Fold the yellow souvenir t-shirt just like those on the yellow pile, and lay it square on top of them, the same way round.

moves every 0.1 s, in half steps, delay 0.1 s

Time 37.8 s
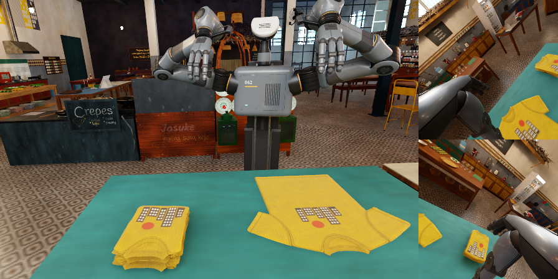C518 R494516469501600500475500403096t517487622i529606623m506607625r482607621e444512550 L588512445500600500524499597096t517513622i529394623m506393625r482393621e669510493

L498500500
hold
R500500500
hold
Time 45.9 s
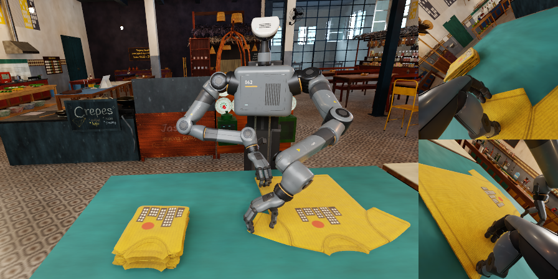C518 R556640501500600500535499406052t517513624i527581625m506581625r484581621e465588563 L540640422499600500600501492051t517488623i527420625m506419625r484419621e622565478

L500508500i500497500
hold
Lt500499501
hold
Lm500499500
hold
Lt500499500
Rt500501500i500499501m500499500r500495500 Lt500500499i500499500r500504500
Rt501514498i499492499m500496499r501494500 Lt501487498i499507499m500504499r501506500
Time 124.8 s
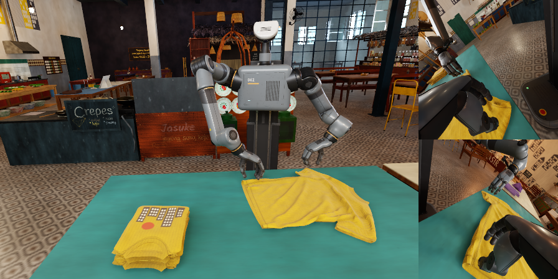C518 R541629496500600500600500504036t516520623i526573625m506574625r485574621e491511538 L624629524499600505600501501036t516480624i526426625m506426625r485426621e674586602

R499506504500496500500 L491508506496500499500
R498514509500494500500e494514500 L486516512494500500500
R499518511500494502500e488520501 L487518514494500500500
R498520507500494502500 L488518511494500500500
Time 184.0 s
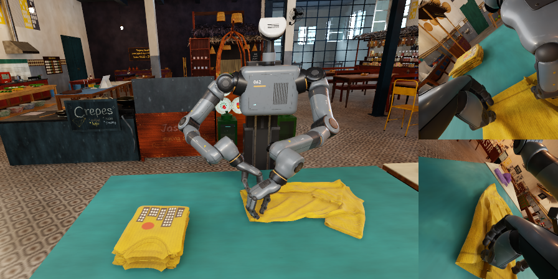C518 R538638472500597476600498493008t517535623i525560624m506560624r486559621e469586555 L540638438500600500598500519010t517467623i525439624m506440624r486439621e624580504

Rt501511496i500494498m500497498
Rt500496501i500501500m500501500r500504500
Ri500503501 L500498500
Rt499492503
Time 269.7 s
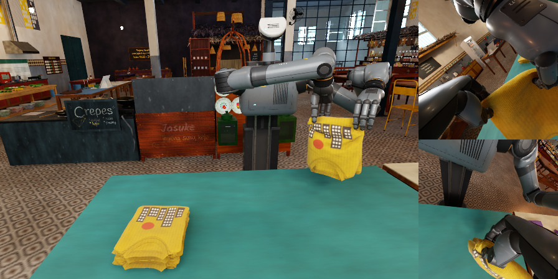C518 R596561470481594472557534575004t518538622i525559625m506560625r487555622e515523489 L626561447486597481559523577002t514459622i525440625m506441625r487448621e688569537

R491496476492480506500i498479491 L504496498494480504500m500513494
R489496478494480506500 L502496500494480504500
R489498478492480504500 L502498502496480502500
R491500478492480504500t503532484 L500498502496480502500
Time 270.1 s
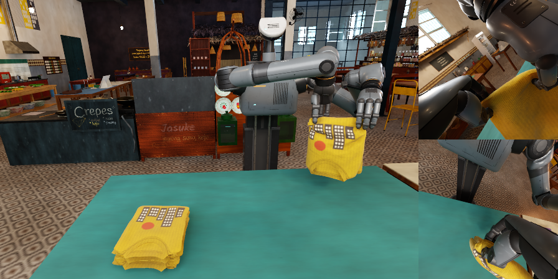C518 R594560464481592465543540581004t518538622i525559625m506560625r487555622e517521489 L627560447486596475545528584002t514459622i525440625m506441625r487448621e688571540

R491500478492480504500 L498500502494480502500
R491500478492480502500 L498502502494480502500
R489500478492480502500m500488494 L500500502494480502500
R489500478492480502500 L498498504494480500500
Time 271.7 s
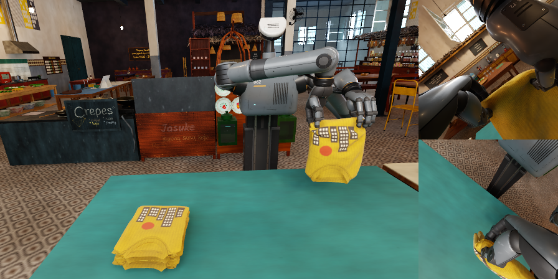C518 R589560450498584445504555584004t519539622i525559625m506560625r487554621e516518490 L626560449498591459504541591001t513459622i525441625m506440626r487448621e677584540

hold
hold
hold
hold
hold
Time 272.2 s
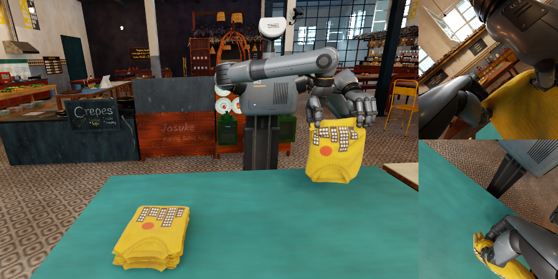C518 R589560450498584445504555584004t519539622i525559625m506560625r487554621e516518490 L626560449498591459504541591001t513459622i525441625m506440626r487448621e677584540

hold
hold
L498498500e528474503
B500500495
B500500488
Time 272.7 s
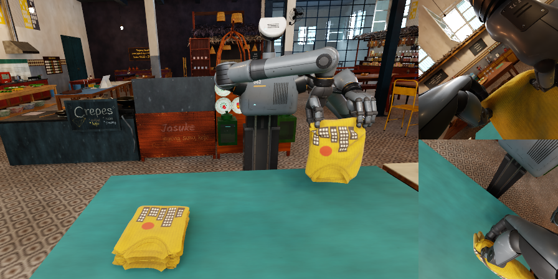C518 R589560450498584445504555584004t519539622i525559625m506560625r487554621e516518490 L626560449498591459504541591001t513459622i525441625m506440626r487448621e679582540

R498500500 B500500479
R494500500 Le474526497 B500500471
L496500498e480520497 B500500465
Le502498500 B500500459
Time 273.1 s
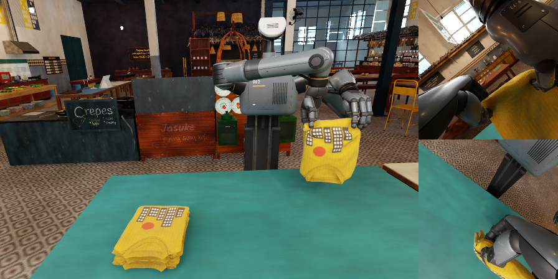C518 R582560450495584445508555583004t519539623i525559625m506560625r487554621e511518493 L619560446496591460509541591001t513459622i525441625m506440626r487448621e676583535

R498498500 B500500454
L500500502 B500500449
B500500444
L496498501 B500500438
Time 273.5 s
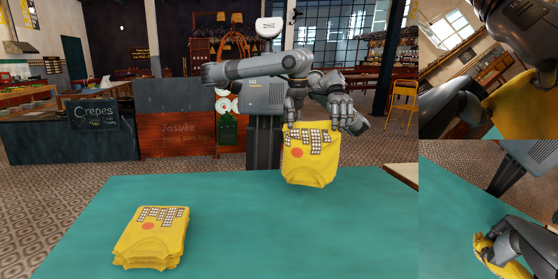C518 R563560450487584447520555581004t519539623i525559625m506560625r487554621e499518503 L600560441490591461521541589002t513459622i525441625m506440626r487448621e669582521

Le505494496 B500500433
L498498501500502500500 B500500429
B500500426
L501500502 B500500422
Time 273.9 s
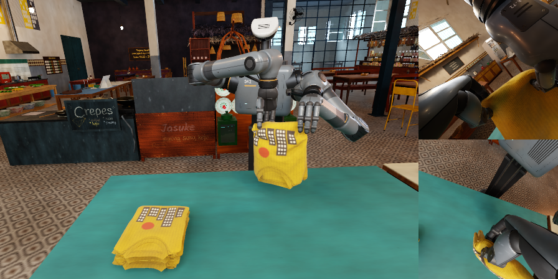C518 R537560455477584450535555576004t518538623i525559625m506560625r487554621e485518519 L571560439483591463539541583002t513459622i525441625m506441626r487448621e655582503

B500500419
B500500418
R497500502 B500500417
B500500415
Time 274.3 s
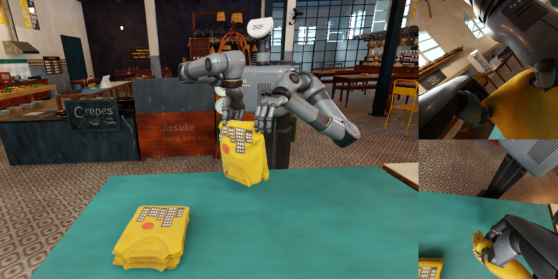C518 R508560468466584457553555565004t518538623i525559625m506560625r487554621e473518542 L536560444474591469558541571002t514459622i525441625m506441626r487448621e634582486

Le504494496 B500500414
R501498501 B500500415
Ri498479491 B500500417
Lr500501500 B500500419
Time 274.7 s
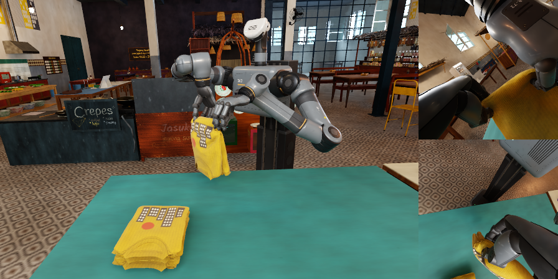C518 R481560489456584467567555550004t517538623i525559625m506560625r487554621e466518570 L503560459467591476574541554002t514459622i525441625m506441625r487448621e608581474

Rr500498499 B500500421
B500500423
B500500427
B500500431
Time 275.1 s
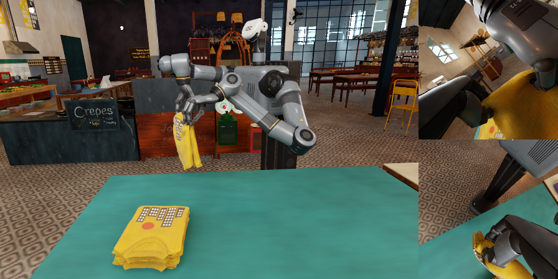C518 R461560514450584479577555532004t516538623i525558625m506560625r487555621e466518596 L475560480462591485585541535002t515459622i525440625m506441625r487449621e581581469

B500500435
B500500440
Le499506506 B500500445
R502500498 B500500451
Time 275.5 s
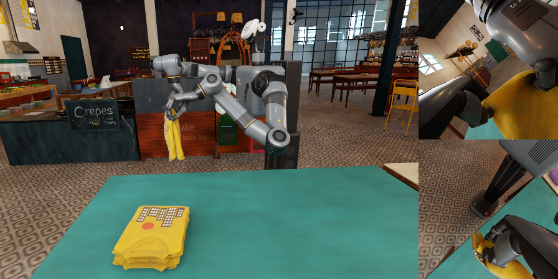C518 R450560538446584489582555516004t516538623i524558625m506560625r487555621e471518618 L457560502460591493590541517002t515459622i525440625m506442625r487449621e559581470

L502498498 B500500457
B500500464
B500500470
Le500508506 B500500476
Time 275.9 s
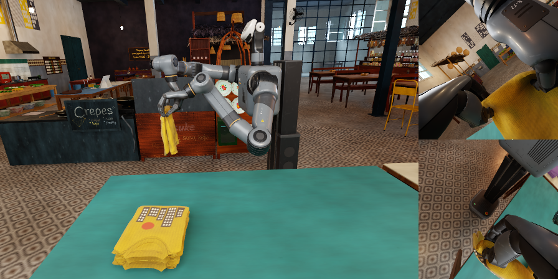C518 R445560555445584497584555505004t515538623i524558625m506560625r487555621e477518631 L447560518459591498591541505001t516459622i525440625m506442625r487449621e544582474

R500498498 L500500498 B500500483
R500498498 L500500498e504486486 B500500491
L502500498 B501500497
B506500500
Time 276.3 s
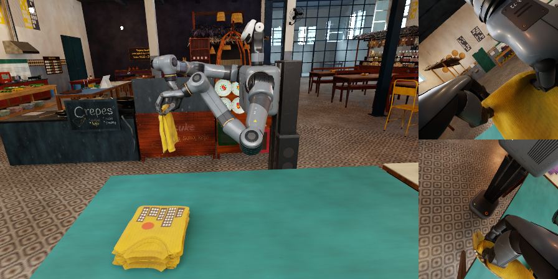C518 R444560563445584500584555500004t515538623i524558625m506560625r487555621e480518636 L444560525459591500591541500001t516459622i525440625m506442625r487449621e538581475

B515500501
R496502500 B525500501
B535500500
B543500500
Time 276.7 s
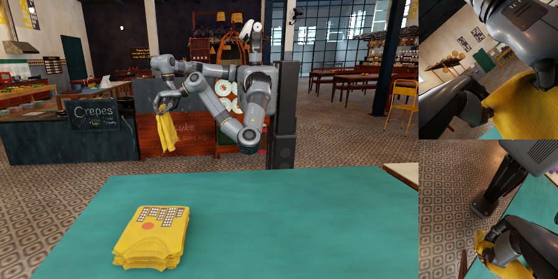C518 R439560562445583500583555500004t515538623i524558625m506560625r487555621e474518636 L439560525459591500591541500001t516459622i525440625m506442625r487449621e532581475

B550500500
B556500500
B560500500
B563500500
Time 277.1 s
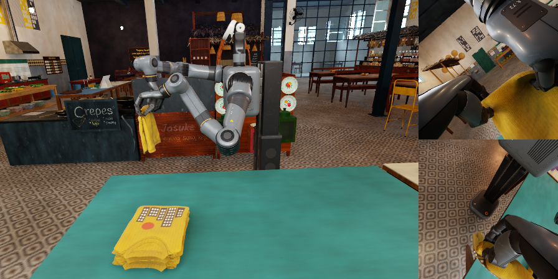C518 R417560562445584500584555500004t515538623i524558625m506560625r487555621e453518636 L417560525459591500591541500001t516459622i525440625m506442625r487449621e511581474

B565500500
B566500501
B565500501
B562500500
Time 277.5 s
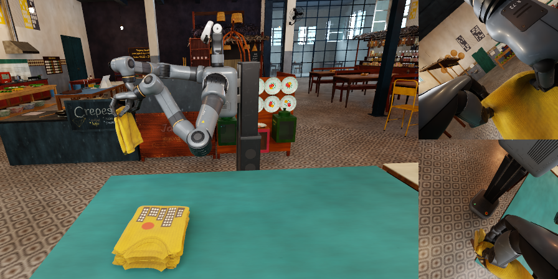C518 R388560562445584500584555500004t515538623i524558625m506560625r487555621e424518636 L388560525459591500591541500001t516459622i525440625m506442625r487449621e483581474

B558500500
B553500500
B547500500
B539500500
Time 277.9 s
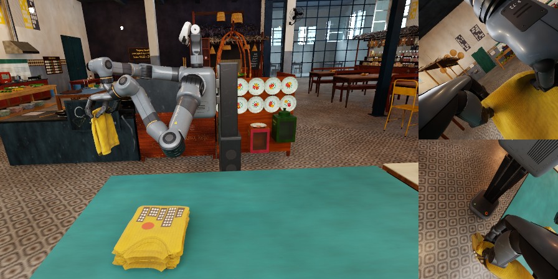C518 R362561561445584500584555500004t515538623i524558625m506560625r487555621e398518636 L362561524460591500591540500001t516459622i525440625m506442625r487449621e457581474

B530500500
B521500500
B512500500
B504500502
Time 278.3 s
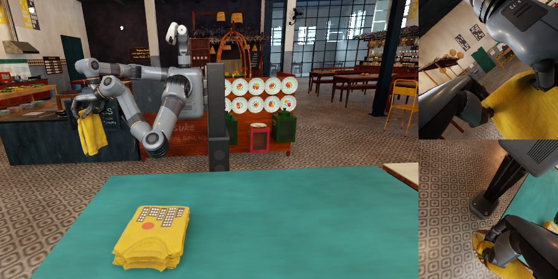C518 R347561561446584500584554500004t515538623i524558625m506560625r487555621e384518636 L348561524460592500592540500001t516459622i525440625m506442625r487449621e443581474

B500500506
B501500513
B502500521
L498502498500498500500e495528528 B503500528
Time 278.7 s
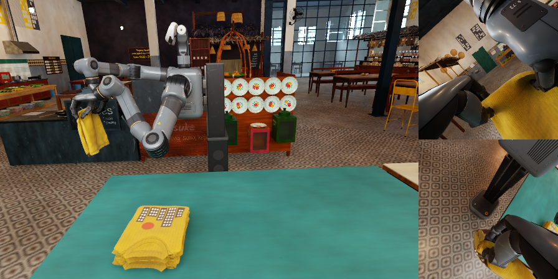C518 R348560559445584499584555502004t515538623i524558625m506560625r487555621e382518634 L349560522459591500591541501001t516459622i525440625m506442625r487449621e443581473

L498502496e495528530 B504500535
R500500498 Le497512512 B505500541
B505500547
B506500552
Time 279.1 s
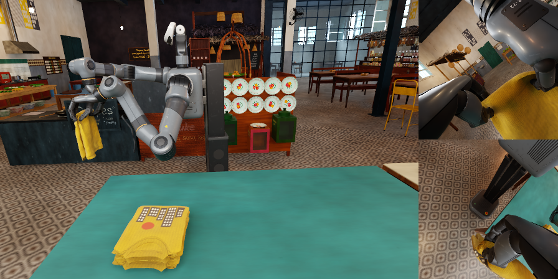C518 R348560546446584493583555510004t515538623i524558625m506560625r487555621e376518624 L353560509460591495591541511001t515459622i525440625m506442625r487449621e452584474

R502498498 B506500557
L500500498 B507500562
Le500506506 B508501567
B508501572
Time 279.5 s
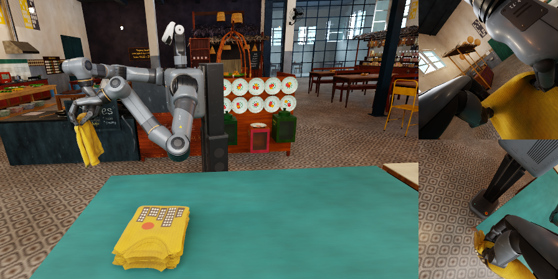C518 R354560524448584484580555524004t516538623i524558625m506560625r487555621e367518605 L365560488461591488587541527001t515459622i525440625m506442625r487449621e468584471

R503500499 B508501575
L503498499 B509501578
B509501580
R500500500500498500500 B509501583
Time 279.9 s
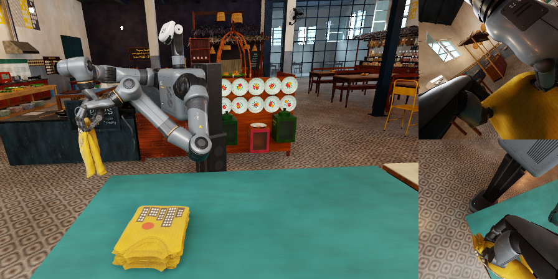C518 R366560497453584473573555541004t516538623i524558625m506560625r487555621e361518579 L385560465465591480579541545001t514459622i525441625m506442625r487449621e489585472

B509501584
B509501584
B509501584
B510501583
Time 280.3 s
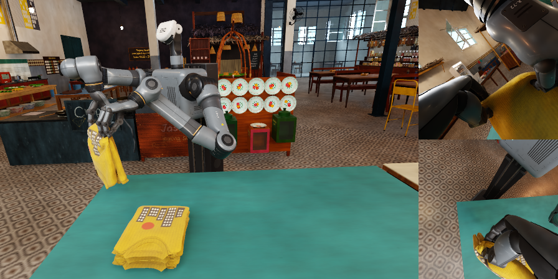C518 R387560471461584461560555559004t517538623i524558625m506560625r487555621e361518549 L413560444471591472565541564001t514459622i525441625m506441625r487449621e512585477

B510501583
B509501580
B508501578
Rm500487494 B508501574
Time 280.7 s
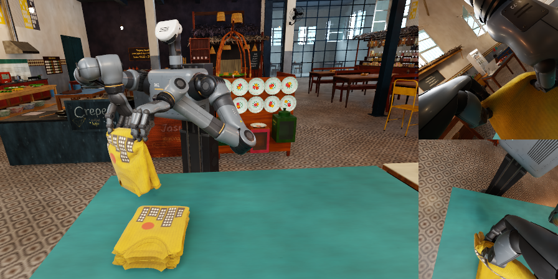C518 R414561451472584453543555572004t517538623i525558625m506560625r487555621e369518521 L445560432479591465547541578001t513459622i525441625m506441625r487449621e533585488

B508501571
Rr500497500 B507501567
L498500501 B507501563
B506501557
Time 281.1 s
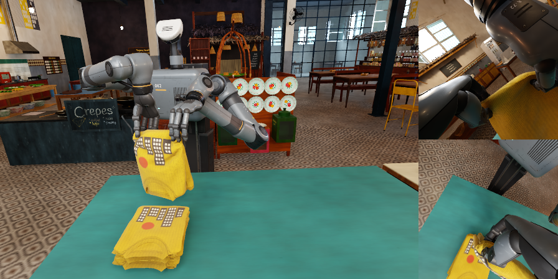C518 R440560440483584448526555580004t518538623i525558625m506560625r487554622e381518498 L475560428487591461529541587001t513459622i525442625m506441625r487449621e548585502

Rt504533483 B506501551
Rr500498499 B505501546
B504501540
R496500501 L498500500 B504501534
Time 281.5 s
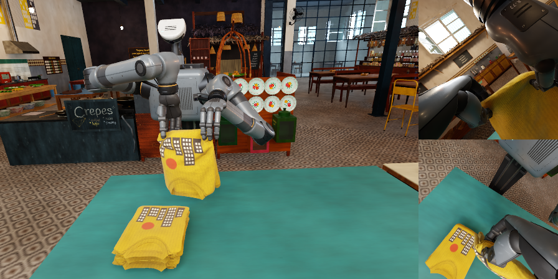C518 R461560435492584446513555583004t518538623i525559625m506560625r487554622e394518483 L498560429493591460515541590001t512459622i525442625m506441625r487449621e558585514

Le506494499 B503501527
L498498500 B502501520
L498498500 B501501513
R496498502500502500500 L496498500e532470502 B501501507
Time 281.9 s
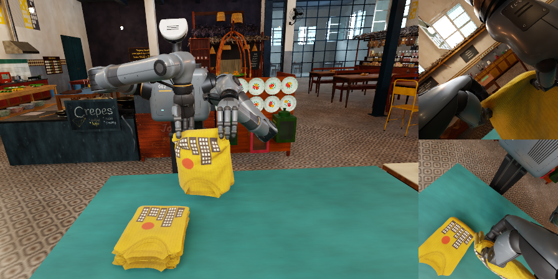C518 R472561434496584445506555584004t518538623i525559625m506560625r487554622e401518476 L509560431497591459507541591001t512459622i524442625m506441625r487449621e562584521

Lt509470485
hold
hold
B500500500
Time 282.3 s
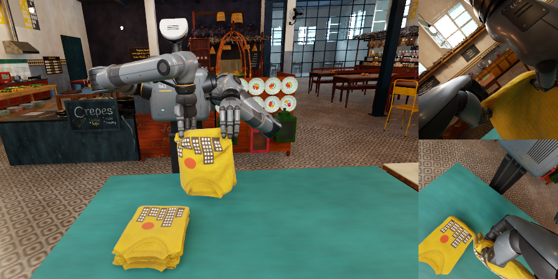C518 R473560434497584445506555584004t518538623i525559625m506560625r487554622e402518475 L510560432497591459506541591001t512459622i524442624m506441626r487449621e567580522

hold
hold
hold
hold
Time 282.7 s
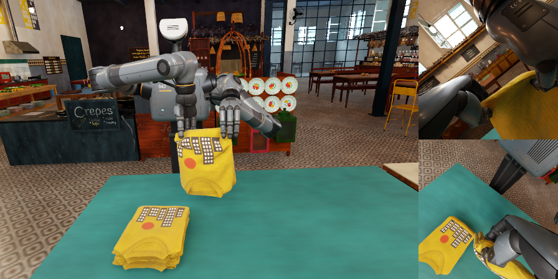C518 R473560434497584445506555584004t518538623i525559625m506560625r487554622e402518475 L510560432497591459506541591001t512459622i524442624m506441626r487449621e567581522

hold
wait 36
R494500494498500500500 L494500494498500500500
R485500489 L485500489
R475500482496500500500 L475500482496500500500
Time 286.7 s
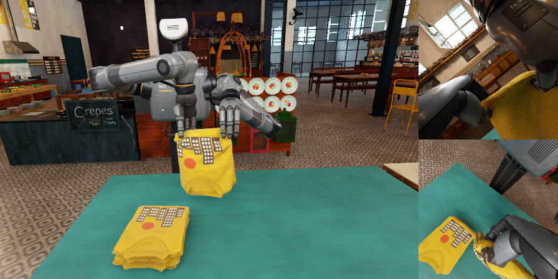C518 R473560434497583445506555583004t518538623i525559625m506560625r487554622e401518475 L510560431497591459505541591001t512459622i524442624m506441626r487449621e567581522

R468500474494500500500 L468500476494500500500
R464502468492500500500 L462500470492500500500
R460502464492500500500 L460500466492500500500
R460500462492500500500 L458502465492500500500
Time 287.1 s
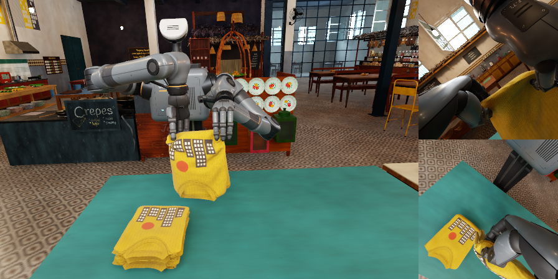C518 R467561428496581442506559581004t518538623i525559625m506560625r487554622e397517475 L504560426497589455505545589001t512459622i524442624m506441626r487449621e563581516

R460500462490500501500 L460502462490500501500
R462502462490498501500 L462502462490500501500
R463502460492498500500 L462502462490500501500
R463502460492500500500 L462502462490500501500
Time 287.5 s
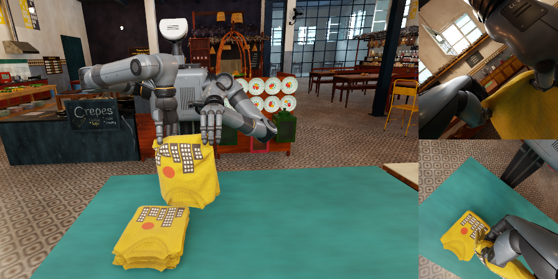C518 R458561420497577436505564577004t518538623i525559625m506559625r487554622e392517476 L495561417497586449505551586001t512459622i524442624m506441626r487449621e558581509

R465502460490500501500 L463502460492500500500
R467502460490500503500 L465502460492500500500
R467502460490500503500 L467504460490500503500
R469504458490500501500 L469504460490502503500e481496479
